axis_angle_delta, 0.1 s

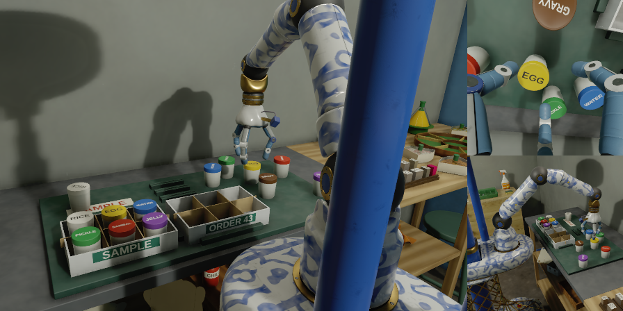R 568 -145 106, -4 2 -100, 34 94 1, 76, tips 0 -46 147, 40 23 147, -40 23 147. Base. Camera -250 398 453, 81 -48 -34, -50 -87 4

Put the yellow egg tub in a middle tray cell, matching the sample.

position: 1.2 -1.5 -0.2; rotation: -0.23 -0.74 -0.63 3.0; gripper: 7.6; thumb: 0.0 0.0 0.0; index: 0.0 0.0 0.0; middle: 0.0 0.0 0.0
base: 0.0 0.0 0.0
